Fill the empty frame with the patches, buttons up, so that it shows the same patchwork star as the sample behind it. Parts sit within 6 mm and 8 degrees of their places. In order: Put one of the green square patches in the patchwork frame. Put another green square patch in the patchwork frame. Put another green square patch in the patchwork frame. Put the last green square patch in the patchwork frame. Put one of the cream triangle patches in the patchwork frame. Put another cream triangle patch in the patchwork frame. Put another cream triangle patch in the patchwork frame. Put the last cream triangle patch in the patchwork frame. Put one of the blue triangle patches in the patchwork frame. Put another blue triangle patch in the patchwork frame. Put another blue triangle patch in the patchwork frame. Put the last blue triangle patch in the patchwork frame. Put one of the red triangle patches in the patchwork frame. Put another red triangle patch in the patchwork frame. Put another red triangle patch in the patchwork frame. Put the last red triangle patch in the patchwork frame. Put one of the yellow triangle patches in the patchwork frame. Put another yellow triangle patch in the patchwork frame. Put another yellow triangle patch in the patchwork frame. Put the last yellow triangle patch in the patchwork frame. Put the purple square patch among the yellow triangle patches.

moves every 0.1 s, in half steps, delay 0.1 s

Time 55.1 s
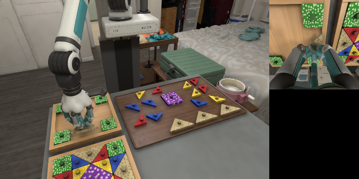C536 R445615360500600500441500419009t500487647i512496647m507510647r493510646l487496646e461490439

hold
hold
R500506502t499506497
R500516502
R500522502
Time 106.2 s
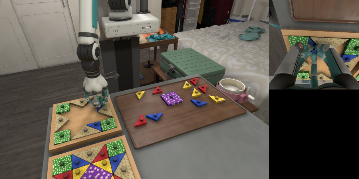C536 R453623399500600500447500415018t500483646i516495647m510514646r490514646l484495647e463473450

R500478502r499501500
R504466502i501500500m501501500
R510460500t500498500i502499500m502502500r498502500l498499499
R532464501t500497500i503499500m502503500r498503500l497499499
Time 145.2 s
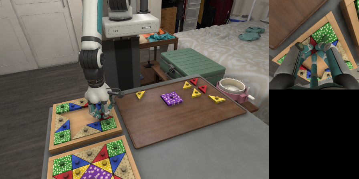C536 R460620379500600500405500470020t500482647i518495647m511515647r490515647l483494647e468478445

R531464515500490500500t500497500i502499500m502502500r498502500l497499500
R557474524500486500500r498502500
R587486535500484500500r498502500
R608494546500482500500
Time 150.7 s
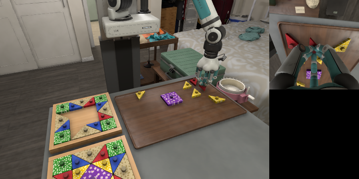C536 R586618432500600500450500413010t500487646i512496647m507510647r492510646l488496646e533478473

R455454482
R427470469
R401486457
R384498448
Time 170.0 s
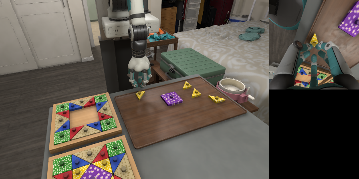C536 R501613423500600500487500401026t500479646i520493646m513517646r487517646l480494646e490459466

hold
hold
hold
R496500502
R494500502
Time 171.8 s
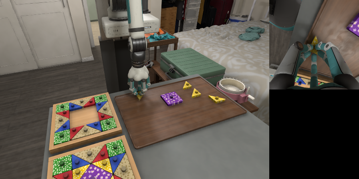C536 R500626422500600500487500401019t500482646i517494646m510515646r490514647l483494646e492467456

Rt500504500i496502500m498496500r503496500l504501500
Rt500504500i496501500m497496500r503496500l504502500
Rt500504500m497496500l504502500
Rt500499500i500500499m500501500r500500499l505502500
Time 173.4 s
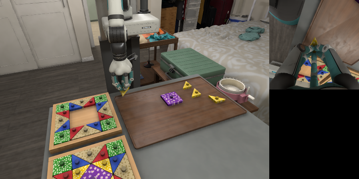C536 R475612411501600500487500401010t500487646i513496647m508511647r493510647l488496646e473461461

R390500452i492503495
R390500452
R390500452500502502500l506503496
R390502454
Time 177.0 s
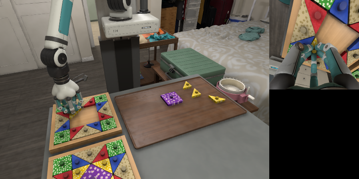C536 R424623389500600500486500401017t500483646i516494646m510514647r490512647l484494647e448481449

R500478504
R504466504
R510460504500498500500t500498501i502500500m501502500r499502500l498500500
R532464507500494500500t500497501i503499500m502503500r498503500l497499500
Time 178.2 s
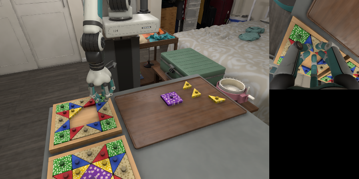C536 R466613398499600500504500400026t500479647i520493647m512517647r488517647l480494646e472466456

R621498528500486498500
R619498528500488498500
R619500526500488498500
R619500524500486500500
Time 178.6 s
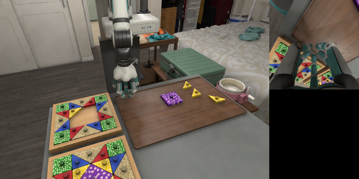C536 R489613403499600500513500401026t500479647i520493647m512517647r488517647l480494646e483464458

R619498526500486500500
R619498526500488498500
R619498526500488498500
R619498526500486498500
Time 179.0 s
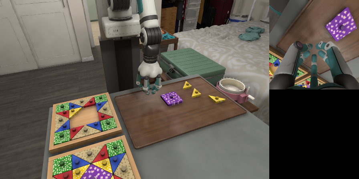C536 R519613409499600500524500403026t500479647i520493647m512517647r488517647l480494646e501465462

R619498526500486498500
R619498526502488498500
R617498526502488498500
R617498526500486498500
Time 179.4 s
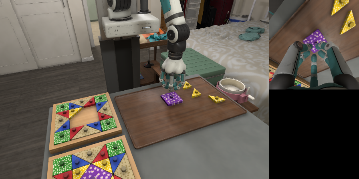C536 R546613415499600500533501406026t500479647i520493647m512517647r488517647l480494646e514468465

R613498526500486498500
R597500523500488498500
R577500519500488498500
R548498510500492498500
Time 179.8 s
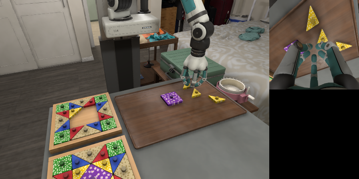C536 R568613420499600500542501409026t500479647i520493647m512517647r488517647l480494646e523472468

R522498505500496498500
R506498502
hold
hold
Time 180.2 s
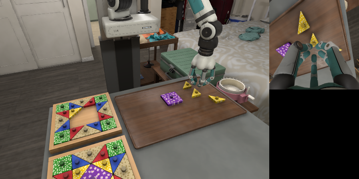C536 R575613421500600500545500411026t500479647i520493647m512517647r488517647l480494646e526474469

hold
hold
R496498500
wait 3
R496512500
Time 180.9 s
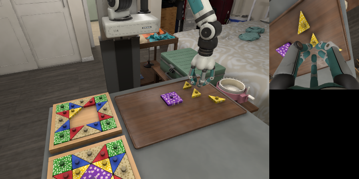C536 R575613421500600500545500411026t500479647i520493647m512517647r488517647l480494646e526474469

R496526498500498500500
R496538498
R496542498
R496536500
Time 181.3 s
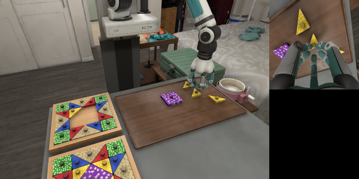C536 R574620420500600500546501411026t500479647i520493647m512517647r488517647l480494646e528480466

R498524500t500502500i499501500m499498500r501498500l501500500
R498514502t500505500i495502500m497496500r503496500l505501500
R498508502t500505500m497496500r503496500
Rt500505500i495501500m497495500r504495500l505502500
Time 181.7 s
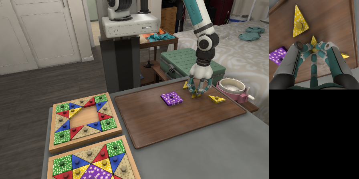C536 R574625420500600500546500411023t500481647i519494647m512516647r488516647l481494647e529482464

Rt500505500i495502500m497495500r504495500l505502500
Rt500505500i495502500m496495500r504495500l505502500
Ri494502500m496495500r504495500l505502500
Rt500502499i498501499m498498499r502498499l502501499
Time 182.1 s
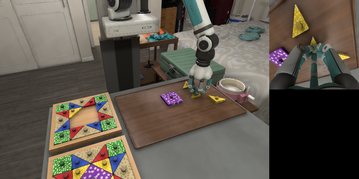C536 R574626420500600500546500411012t500486647i514496647m509511648r492511648l487496647e529482464

Rt500505497i493502496m496494495r505494495l506502496
R498498502t500507495i490503493m494492493r506491493l509503494
R498484502t500507496i491503494r506492494l508503495
R496468502
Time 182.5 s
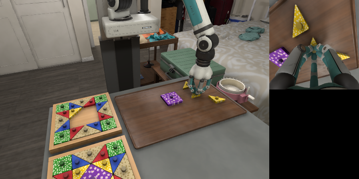C536 R574625420500600500546500411009t500487647i512496647m508510647r493510647l488496647e529482465

R494452500
R488444498i492503496
R468450491
R443462482
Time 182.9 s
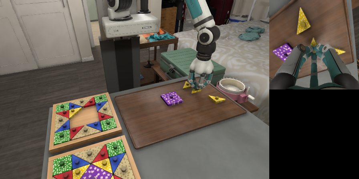C536 R572615420500600500546500411009t500488647i512496647m508510647r493510647l488496646e524474467

R415478471
R393492462
R381498458
R379498458
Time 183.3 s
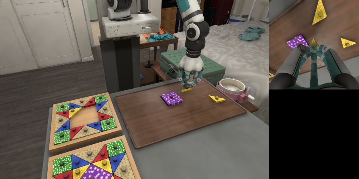C536 R553612412500600500546500411009t500488646i512496647m508510647r493510647l488496646e513469463

R379498460
R377498460
R377498458
R377498458
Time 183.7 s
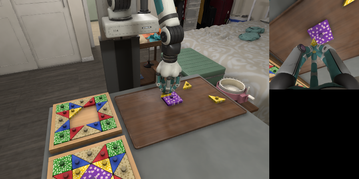C536 R530612404500600500546500411009t500488646i512496647m508510647r493510647l488496646e503468460

R377498458
R379498458
R379498458
R377498460i491503495m495492496l508502496
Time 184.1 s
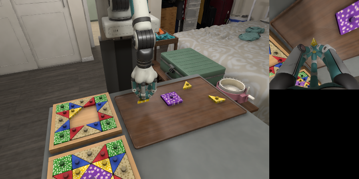C536 R500612393500600500546500411009t500488646i512496647m508510647r493510647l488496646e486468454

R377498458
R379500458
R379502460
R383506462
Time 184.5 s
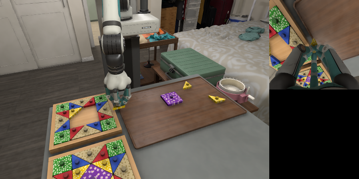C536 R476612384500600501546500411009t500488647i512496647m508510647r493510647l488496647e476471450

R399510466
R421512473
R451510484
R476506493
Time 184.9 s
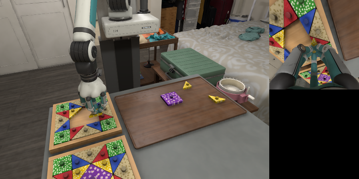C536 R453614376500600501546500411008t500488647i512496647m508510647r493510647l488496647e464478446

R492502498
hold
hold
hold
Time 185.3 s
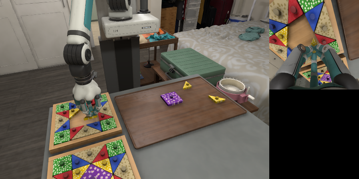C536 R451615376500600500546500411008t500488647i512496647m508510647r493510647l488496647e463479445

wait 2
R502498502
R504498502
R502498502
hold
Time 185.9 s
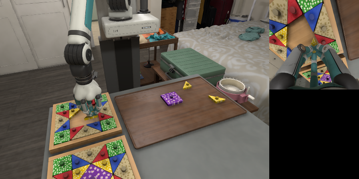C536 R451615376500600500546500411008t500488647i512496647m508510647r493510647l488496647e463479445

hold
R500508502
R500516502
R500522502
R500522502
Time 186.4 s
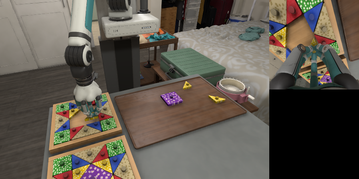C536 R451617376500600500546500411008t500488647i512496647m508510647r493510647l488496647e463480445

R502518500
R504514500t500504498i493502496m497494496r504495496l506502496
R504508500t500501499i498501499m499498499r501498499l502501499
R502504500t500499500i501500500m500501500r500501500l499500500
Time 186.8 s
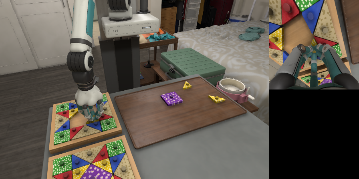C536 R452622376500600501546501411009t500487647i513496647m508510647r493510647l488496646e463483443

hold
Rt500499500i501500500m500501500r500501500l499500500
Rm501501500r499501500l499500500
Rt500497500i503499500m502503500r498502500l497499500
Rt500496500i504499500m503503500r497503500l496499500
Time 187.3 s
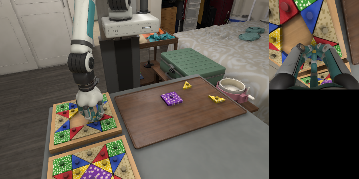C536 R452623375500600500546500411014t500485647i515495647m509512647r491512647l486495647e463484442

Rt500497500m502503500l497499500
Ri501500500r499502500
R500496502
R500488502m500500499r500501499
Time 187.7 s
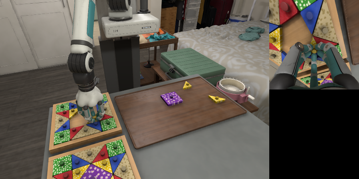C536 R452622375500600500546500411020t500482647i517494647m511515647r489514647l483494647e463484442

R500478502
R502466502
R508460506t500499500i501500500m501501500r499501500l499500500
R529466519t500497500i503499499m502503500r498502500l497499500
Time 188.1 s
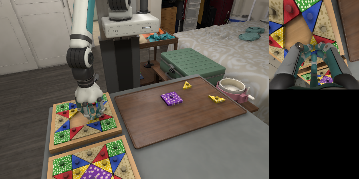C536 R453616376500600500546500411020t500482647i517495647m511514647r489515646l483494647e464479445

R553474530
R578484545r499502500
R598494555
R610498562
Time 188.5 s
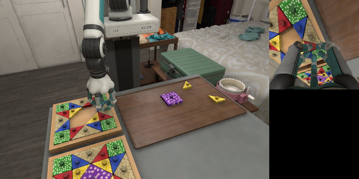C536 R469613385499600500546500411026t500479647i520494646m512517646r488517646l480493647e472472450

R614498564
R614498564
R612498562
R612498564
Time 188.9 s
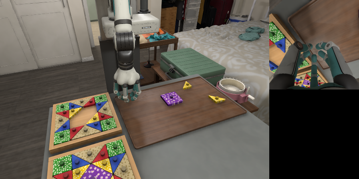C536 R494613398499600500546500411026t500479647i520494646m513517647r488517646l480493647e486466456

R612500564
R612500564
R612498564
R612498562
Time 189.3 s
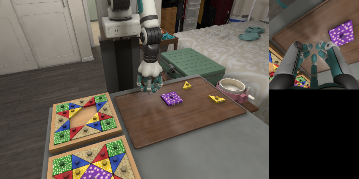C536 R519613413499600500546500411026t500479647i520494646m513517647r488517646l480493647e499463462

R612498562
R612498562
R612498562
R612498562
